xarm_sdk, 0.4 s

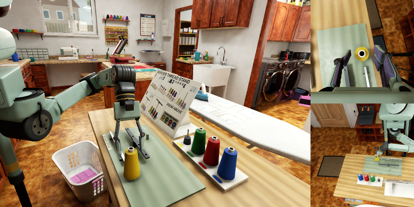R 521 -197 120, -9 -49 -87, -99 16 0, 62. Base. Camera 383 -638 448, 42 83 -36, 89 -45 2
arm.set_servo_cartesian([521.0, -196.7, 119.7, 179.7, -29.9, -99.2])
arm.set_gripper_position(439)
base.move(0.0, 0.0, 0.0)

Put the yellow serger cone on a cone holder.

arm.set_servo_cartesian([521.6, -197.3, 97.5, 179.8, -29.9, -99.2])
base.move(-0.2, 0.1, 0.0)
